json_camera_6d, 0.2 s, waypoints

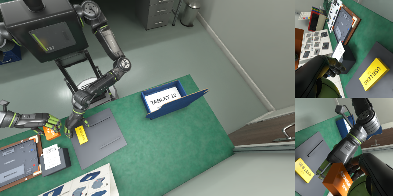R -458 151 638, 16 73 66, 85 -44 28, 47, tips 15 16 124, 21 78 125, 4 78 125, -13 76 122, -27 75 109. L -386 178 764, 14 75 65, 88 -39 26, 76, tips 15 -1 125, 21 -92 125, 4 -93 125, -12 -93 122, -27 -95 107. Base. Camera 1740, 10 -38 -92
{"right": {"position": [-0.458, 0.151, 0.638], "rotation": [-0.497, -0.515, 0.698, 0.852, -0.442, 0.281], "gripper": 0.047, "thumb": [0.015, 0.016, 0.124], "index": [0.021, 0.078, 0.125], "middle": [0.004, 0.078, 0.125], "ring": [-0.013, 0.076, 0.122], "little": [-0.027, 0.075, 0.109]}, "left": {"position": [-0.386, 0.178, 0.764], "rotation": [-0.448, -0.537, 0.714, 0.883, -0.388, 0.262], "gripper": 0.076, "thumb": [0.015, -0.001, 0.125], "index": [0.021, -0.092, 0.125], "middle": [0.004, -0.093, 0.125], "ring": [-0.012, -0.093, 0.122], "little": [-0.027, -0.095, 0.107]}, "base": [0.000, 0.000, 0.000]}

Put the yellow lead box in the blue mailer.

{"right": {"position": [-0.457, 0.151, 0.638], "rotation": [-0.497, -0.510, 0.702, 0.851, -0.443, 0.282], "gripper": 0.032, "thumb": [0.015, 0.028, 0.122], "index": [0.021, 0.070, 0.124], "middle": [0.004, 0.075, 0.124], "ring": [-0.012, 0.074, 0.122], "little": [-0.027, 0.075, 0.109]}, "left": {"position": [-0.421, 0.215, 0.796], "rotation": [-0.456, -0.528, 0.717, 0.879, -0.392, 0.271], "gripper": 0.076, "thumb": [0.015, -0.001, 0.124], "index": [0.021, -0.092, 0.125], "middle": [0.004, -0.093, 0.125], "ring": [-0.012, -0.093, 0.122], "little": [-0.027, -0.094, 0.107]}, "base": [0.000, -0.001, 0.000]}
